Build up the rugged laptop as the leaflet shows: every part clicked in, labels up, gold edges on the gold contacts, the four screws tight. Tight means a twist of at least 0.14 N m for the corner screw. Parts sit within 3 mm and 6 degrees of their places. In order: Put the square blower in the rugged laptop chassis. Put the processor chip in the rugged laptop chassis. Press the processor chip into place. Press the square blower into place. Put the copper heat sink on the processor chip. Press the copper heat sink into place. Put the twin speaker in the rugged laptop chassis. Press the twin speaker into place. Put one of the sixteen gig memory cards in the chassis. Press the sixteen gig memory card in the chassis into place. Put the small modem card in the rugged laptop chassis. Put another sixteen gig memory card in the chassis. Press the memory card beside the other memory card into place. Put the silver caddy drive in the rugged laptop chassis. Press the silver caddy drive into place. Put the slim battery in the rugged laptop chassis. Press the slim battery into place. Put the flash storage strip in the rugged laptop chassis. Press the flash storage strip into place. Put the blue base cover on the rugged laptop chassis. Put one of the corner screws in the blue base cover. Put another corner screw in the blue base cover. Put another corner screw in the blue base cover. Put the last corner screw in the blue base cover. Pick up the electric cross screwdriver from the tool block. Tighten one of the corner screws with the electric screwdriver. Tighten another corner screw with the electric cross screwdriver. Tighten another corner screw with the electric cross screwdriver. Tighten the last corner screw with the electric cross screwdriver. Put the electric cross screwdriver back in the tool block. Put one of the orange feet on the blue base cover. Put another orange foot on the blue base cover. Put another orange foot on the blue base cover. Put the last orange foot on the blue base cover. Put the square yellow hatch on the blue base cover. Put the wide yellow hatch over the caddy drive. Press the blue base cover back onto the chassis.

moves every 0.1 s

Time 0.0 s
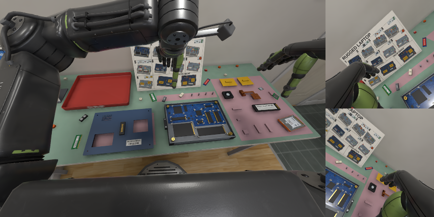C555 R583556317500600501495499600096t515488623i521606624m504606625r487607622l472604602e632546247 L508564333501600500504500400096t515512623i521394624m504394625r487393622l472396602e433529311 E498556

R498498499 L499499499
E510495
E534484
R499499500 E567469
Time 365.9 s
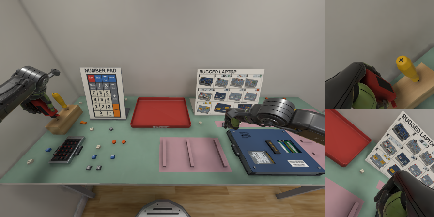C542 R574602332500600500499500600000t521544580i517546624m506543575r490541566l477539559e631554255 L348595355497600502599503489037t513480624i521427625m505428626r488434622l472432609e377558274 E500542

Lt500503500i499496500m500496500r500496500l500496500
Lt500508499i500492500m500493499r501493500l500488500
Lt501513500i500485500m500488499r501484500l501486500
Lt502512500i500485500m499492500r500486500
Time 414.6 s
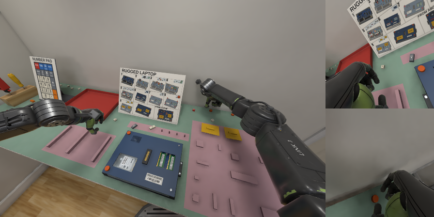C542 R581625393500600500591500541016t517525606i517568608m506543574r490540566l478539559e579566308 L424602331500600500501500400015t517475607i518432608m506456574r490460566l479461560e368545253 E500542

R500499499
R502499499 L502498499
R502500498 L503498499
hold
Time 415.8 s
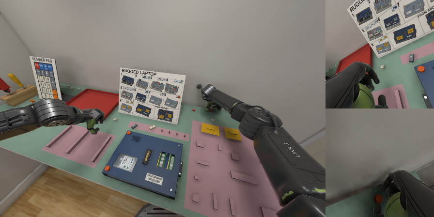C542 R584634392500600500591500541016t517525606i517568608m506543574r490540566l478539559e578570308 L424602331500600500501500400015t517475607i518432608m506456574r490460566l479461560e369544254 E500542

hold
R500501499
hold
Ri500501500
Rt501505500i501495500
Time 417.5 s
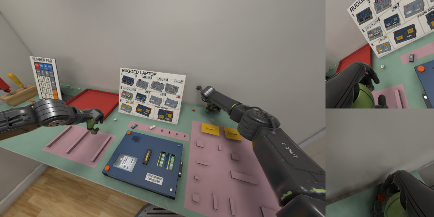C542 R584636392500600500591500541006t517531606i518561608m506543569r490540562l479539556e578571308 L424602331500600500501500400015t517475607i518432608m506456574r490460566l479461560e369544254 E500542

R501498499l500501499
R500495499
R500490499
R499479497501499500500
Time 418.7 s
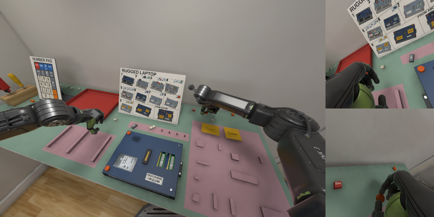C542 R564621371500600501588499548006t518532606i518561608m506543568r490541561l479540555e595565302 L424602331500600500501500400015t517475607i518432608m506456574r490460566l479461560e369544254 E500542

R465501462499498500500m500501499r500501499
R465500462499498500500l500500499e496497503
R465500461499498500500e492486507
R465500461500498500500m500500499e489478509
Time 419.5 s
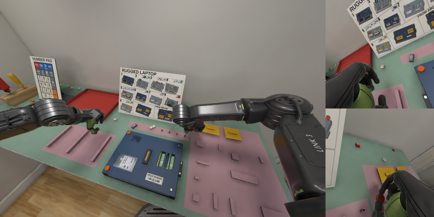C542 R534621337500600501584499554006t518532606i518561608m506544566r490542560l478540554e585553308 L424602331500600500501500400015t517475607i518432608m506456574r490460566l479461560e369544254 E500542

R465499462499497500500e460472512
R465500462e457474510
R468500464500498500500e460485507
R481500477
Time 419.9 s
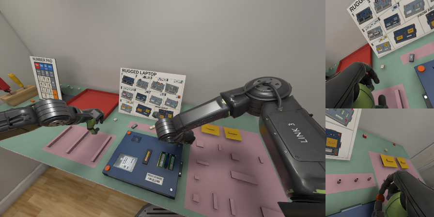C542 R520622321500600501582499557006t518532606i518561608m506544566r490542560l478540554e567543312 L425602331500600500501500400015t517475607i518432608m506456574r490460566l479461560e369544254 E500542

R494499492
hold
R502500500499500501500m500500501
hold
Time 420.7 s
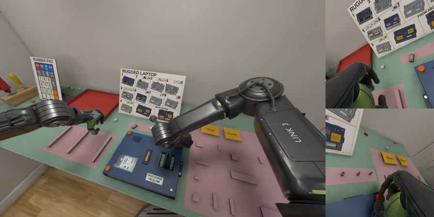C542 R518624319500600500582500557006t518531606i518561608m506544568r490542560l479540555e566544312 L425603331500600500501500400015t517475607i518432608m506456574r490460566l479461560e369544254 E500542

R502505498
R502503498
hold
hold
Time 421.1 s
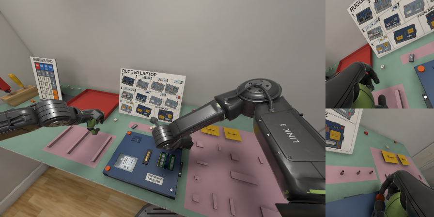C542 R519625319500600501582499557006t518531606i518561608m506544568r490542561l479540555e566545312 L425602331500600500501500400015t517475607i518432608m506456574r490460566l479461560e369544254 E500542

hold
hold
hold
R501499500
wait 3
R501500499i500497499
R501501499
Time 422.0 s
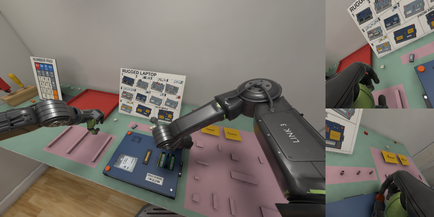C542 R519626319500600501582499557006t518531606i518561608m506544568r490542561l479540555e566545312 L425602331500600500501500400015t517475607i518432608m506456574r490460566l479461560e369544254 E500542

R501502499
R501503499
R501503499
hold
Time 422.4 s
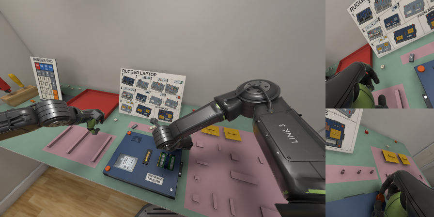C542 R519627319500600501582499557006t518532606i518561608m506544568r490542561l479540555e566546312 L425602331500600500501500400015t517475607i518432608m506456574r490460566l479461560e369544254 E500542

R501500499
hold
hold
R501499499i500498500
Rt500501500i500499500
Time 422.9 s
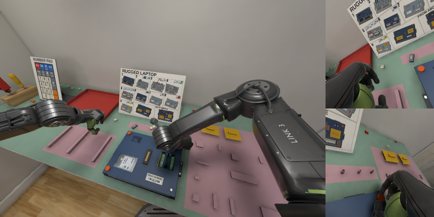C542 R519627319500600501582499557006t518532606i518561608m506544568r490542561l479540555e565546312 L425602331500600500501500400015t517475607i518432608m506456574r490460566l479461560e369544254 E500542

Rt500498500i500502500
Rt500495500i500504500
Rt499493501i499507499m500500502r500500501l500500501
R501500499500500500500t499495500m500500504r500500502l500500502
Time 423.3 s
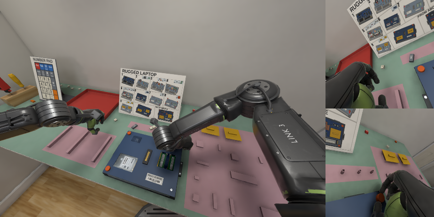C542 R519627319500600501582499557013t518527606i518566608m506544568r490542561l479540555e565546312 L425602331500600500501500400015t517475607i518432608m506456574r490460566l479461560e369544254 E500542

Rt499499500i499503500m500499504
Rm500500504r500500502l500500502
Rm500500503r500499504l500499503
Rt500503499i500497499m500500501r500499502l500499502
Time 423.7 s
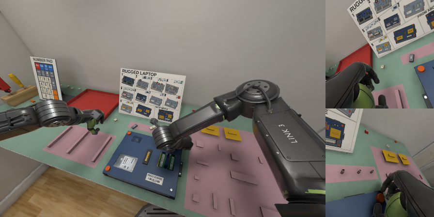C542 R519627319500600501582499557016t517526606i517569608m506544574r490541564l479540558e565546312 L425602331500600500501500400015t517475607i518432608m506456574r490460566l479461560e369544254 E500542

R501498499i501496499m500500497r500500498l500500499
R501495499
R501493499t500499501i500500501m500500501r500500502l500500501
R501494498m500500503r500500502
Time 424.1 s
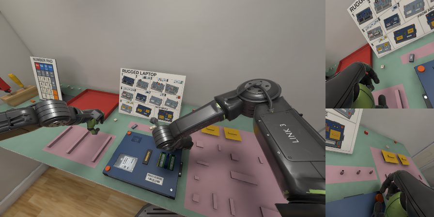C542 R519626319500600501582499557012t517528606i518565607m506544572r490541563l478540557e566545312 L425602331500600500501500400015t517475607i518432608m506456574r490460566l479461560e369544254 E500542

R501496498
Ri500501500r500499501
hold
Rt500503500i500497500
Rt501505500i501495500
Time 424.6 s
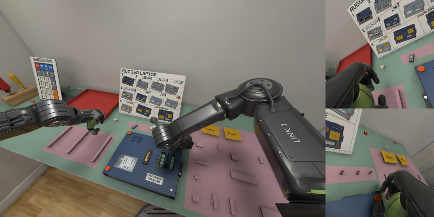C542 R519625318500600501582499557013t517527607i517567608m506544574r490540566l478539559e566545312 L425602331500600500501500400015t517475607i518432608m506456574r490460566l479461560e369544254 E500542

Ri501495500
Ri500496500
Rt500502500
Ri500499500
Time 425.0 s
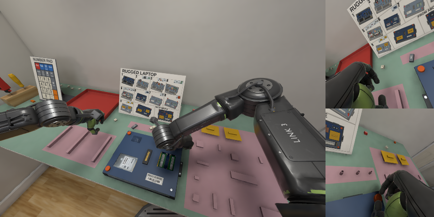C542 R519625318500600501582499557006t518531607i518562608m506544574r490540566l478539559e566545312 L425602331500600500501500400015t517475607i518432608m506456574r490460566l479461560e369544254 E500542

Rt500499498i501497498m500500499r500500499
R501499499m500500497r500500498l501500498
Rt500501499i500496499r500500497
Rm500500497l500500497
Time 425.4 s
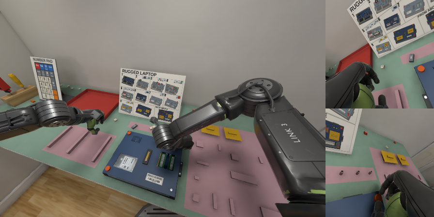C542 R519625318500600501582499557007t518530606i518561608m506544572r490540564l479539558e566545312 L425602331500600500501500400015t517475607i518432608m506456574r490460566l479461560e369544254 E500542

Rm500500497r500501498
Rr500501498l500501498
R501499499
Rm500500499
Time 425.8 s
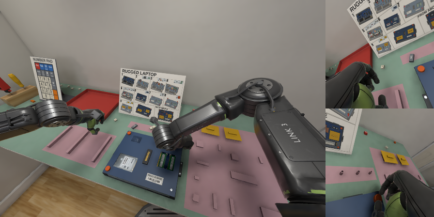C542 R519625318500600501582499557006t518531607i518561609m506544569r491541561l479540555e566545312 L425602331500600500501500400015t517475607i518432608m506456574r490460566l479461560e369544254 E500542

R501498499
hold
hold
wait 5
R501498499
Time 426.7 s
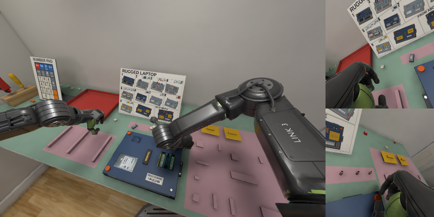C542 R519624318500600501582499557006t518531607i518561609m506544568r491541561l479540555e566545312 L425602331500600500501500400015t517475607i518432608m506456574r490460566l479461560e369544254 E500542

hold
hold
hold
R501499499499500500500
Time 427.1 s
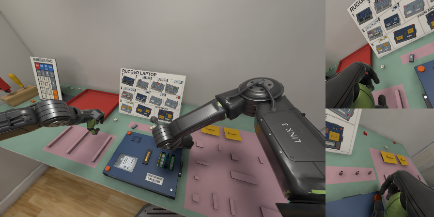C542 R519624318500600501582499557006t518531607i518561609m506544568r491541561l479540555e566545312 L425602331500600500501500400015t517475607i518432608m506456574r490460566l479461560e369544254 E500542

hold
Ri501496498r499501499l500500499
R501498499
Rm500500499
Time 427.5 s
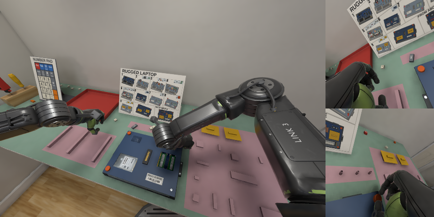C542 R519624318500600500582500557006t518531607i518561609m506544568r490541561l478541555e566544312 L425602331500600500501500400015t517475607i518432608m506456574r490460566l479461560e369544254 E500542

Rt500502499r500500499
hold
hold
R501500499t500502498
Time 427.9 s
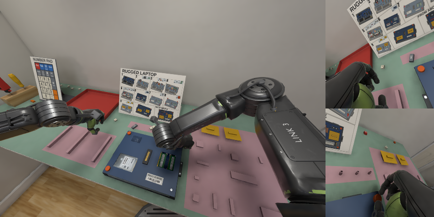C542 R519624318500600500582500557006t518531607i518561609m506544567r490541560l478540554e566544312 L425602331500600500501500400015t517475607i518432608m506456574r490460566l479461560e369544254 E500542

R501505499
R501509499m500500499
R501511499t500503499i500495498l500500499
R501513499
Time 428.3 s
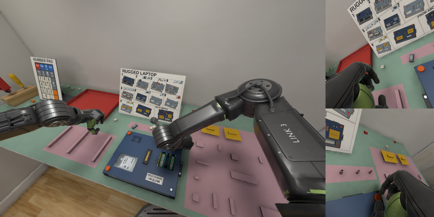C542 R519626318500600501582499557006t517532606i518561607m506544567r490541560l478541554e566546313 L425602331500600500501500400015t517475607i518432608m506456574r490460566l479461560e369544255 E500542

R501513499
R501513499498500500500
R501513499497500500500
hold
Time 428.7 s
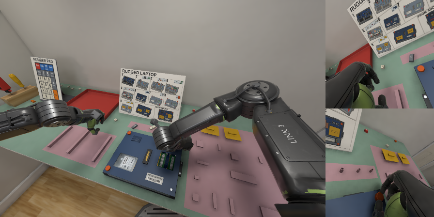C542 R519627318501600500582500557006t517532606i518561607m506544566r490541560l478540553e566547313 L425602331500600500501500400015t517475607i518432608m506456574r490460566l479461560e369544255 E500542

R501509499
hold
hold
R501502500499500500500t500502500i500496500
R501504500t500501500i500499500
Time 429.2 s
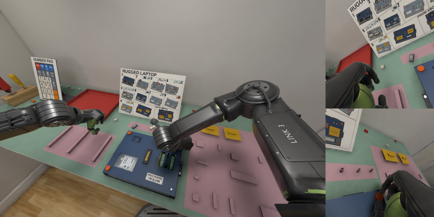C542 R519627318501600500582500557006t517532606i518561608m506544566r490541560l478540553e566547313 L425602331500600500501500400015t517475607i518432608m506456574r490460566l479461560e369544255 E500542

R501504499498500500500t500498500i500501500
R501502499t500496500i500504500
R501500500t500494501i499506500m500500501r500500501l500500501
R501497499t500494501i499507501m500500504r500499503l501499502
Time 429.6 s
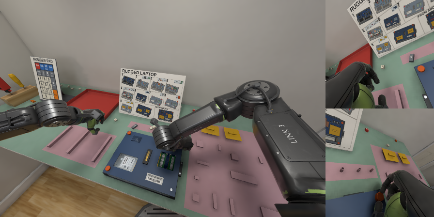C542 R519627318501600498582500557011t517529606i518564606m506544566r490541560l478540554e566547312 L425602331500600500501500400015t517475607i518432608m506456574r490460566l479461560e369544254 E500542

R501492499t500494501i499506501m500500506r500498503l501499504
R502486500t500498501i499502501m500500505r500499503l501499504
R508478504500501500500m500500504r500500502l500500503e507477496
R517473510500502501500t500501500i500499500r500500502l500500502e514468492
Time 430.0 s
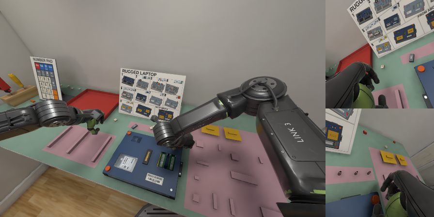C542 R521622319501600498583500556017t517524607i517570608m506543573r490540564l479539558e568542311 L425602331500600500501500400015t517475607i518432608m506456574r490460566l479461560e369544254 E500542

R530481519500502501500r500500502
R542494526500502500500
R547500529500502500500t500501500
R547500529500502500500
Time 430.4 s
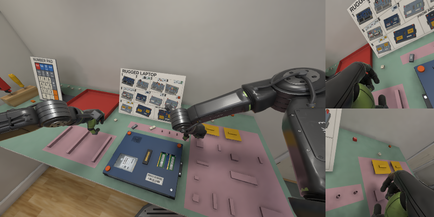C542 R536618330500600498584501554017t517525607i517569608m506543574r490540565l479539559e582536306 L425603331500600500501500400015t517475607i518432608m506456574r490460566l479461560e369544254 E500542

R546499529500502500500e536505484
R546499529500502500500e532506484
R546500529501503500500e527503485
R547500529
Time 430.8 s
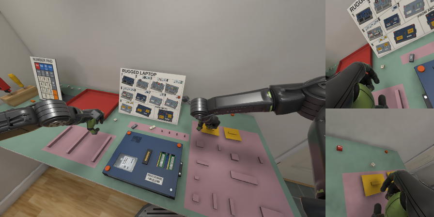C542 R556617343500600498586501551016t517525607i517569608m506543574r490540565l479539559e596537300 L424602331500600500501500400015t517475607i518432608m506456574r490460566l479461560e369544254 E500542

R547500529500502500500
R547500529500502500500
R546500529501502500500
R546500529501502500500
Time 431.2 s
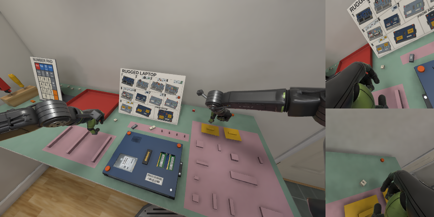C542 R576618357500600498587501548016t517525607i517569608m506543574r490540565l479539559e604539294 L424603331500600500501500400015t517475607i518432608m506456574r490460566l479461560e369544254 E500542

R545499529501502500500
R546499530501503500500
R545499530
R545500530501502500500
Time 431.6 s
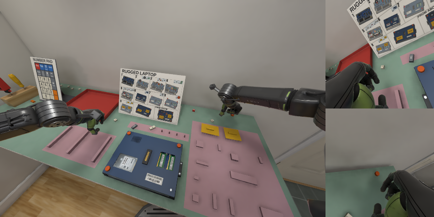C542 R596618370500600498589501545016t517525607i517569608m506543574r490540565l479539559e605542294 L424603331500600500501500400015t517475607i518432608m506456574r490460566l479461560e369544254 E500542

R544501530501502500500
R541505528501502500500
R530517520501502500500
R518527512501502500500
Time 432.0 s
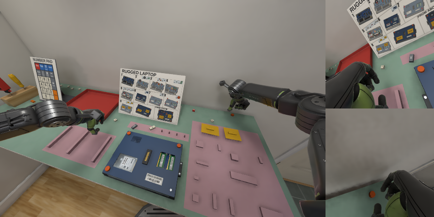C542 R613622382500600498590501543016t517525607i517569608m506543574r490540565l479539559e601549298 L424603331500600500501500400015t517475607i518432608m506456574r490460566l479461560e369544254 E500542

R507521505
hold
hold
hold
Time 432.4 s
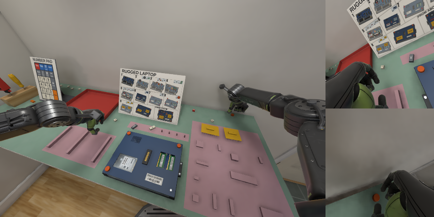C542 R615628383500600498591501542016t517525607i517569608m506543574r490540565l479539559e598553300 L424602331500600500501500400015t517475607i518432608m506456574r490460566l479461560e369544254 E500542

hold
hold
R499500500
hold
R499499499
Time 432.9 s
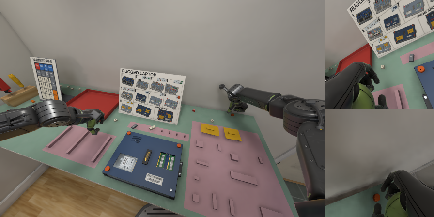C542 R615628383500600498591501542016t517525607i517569608m506543574r490540565l479539559e598554300 L424603331500600500501500400015t517475607i518432608m506456574r490460566l479461560e369544254 E500542

hold
hold
hold
R504506498501500500500
R509513498
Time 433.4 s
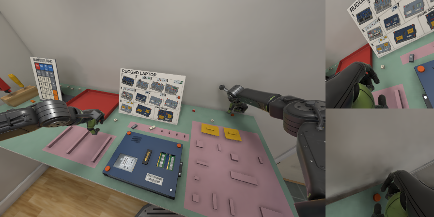C542 R616630383500600499591501542016t517525607i517569608m506543574r490540565l479539559e599554300 L424603331500600500501500400015t517475607i518432608m506456574r490460566l479461560e369544254 E500542

R510516497501500500500
R507515498
R504513498501501500500
R501510499
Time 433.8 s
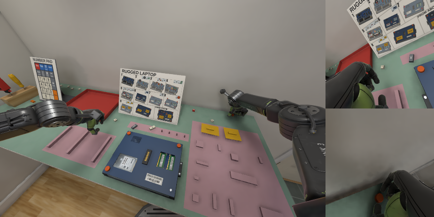C542 R618636382500600500591500541016t517525607i517569608m506543574r490540565l479539559e598558300 L424603331500600500501500400015t517475607i518432608m506456574r490460566l479461560e369544254 E500542

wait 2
R500501499
Ri500500501
Rt501504500i501496501
hold
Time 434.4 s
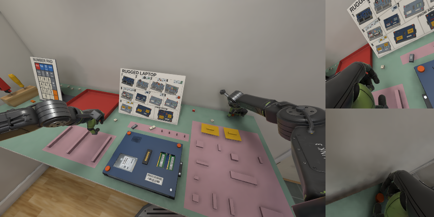C542 R619637383500600500591500541013t517527607i518567607m506543574r490540566l479539559e598559300 L424603331500600500501500400015t517475607i518432608m506456574r490460566l479461560e369544254 E500542

Rt500504500i500495501
R499500499t500503500i500495501
hold
Rt500502500i500495500
